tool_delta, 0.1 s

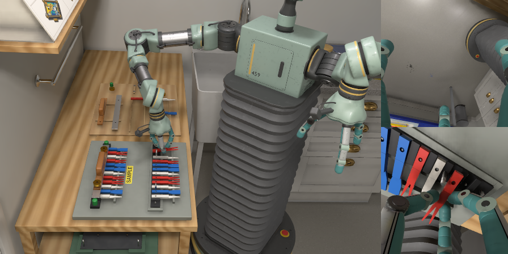R -40 957 1222, 19 98 1, -5 0 100, 13, tips 0 -17 146, 11 8 146, -12 7 146. L 391 558 755, 0 100 0, -81 0 59, 142, tips 0 82 147, 71 -41 147, -71 -41 147. Base. Camera 1818, 4 57 82, 100 -7 0

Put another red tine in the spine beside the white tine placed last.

R500500501503500499487t500505498i497497498m503497498 L500500500 B500500500
